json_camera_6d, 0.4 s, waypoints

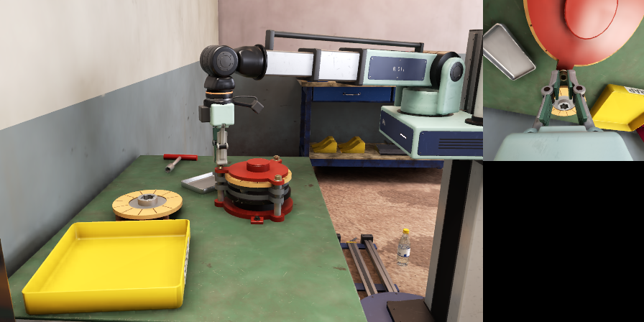R -51 -8 1010, 0 96 28, 31 27 -91, 12. Base. Camera 401, 0 -96 -28
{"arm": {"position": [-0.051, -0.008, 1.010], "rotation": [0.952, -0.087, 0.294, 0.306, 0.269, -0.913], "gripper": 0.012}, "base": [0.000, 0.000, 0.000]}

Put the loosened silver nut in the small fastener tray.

{"arm": {"position": [-0.052, -0.027, 1.008], "rotation": [0.974, -0.065, 0.217, 0.226, 0.275, -0.934], "gripper": 0.000}, "base": [0.000, 0.000, 0.000]}
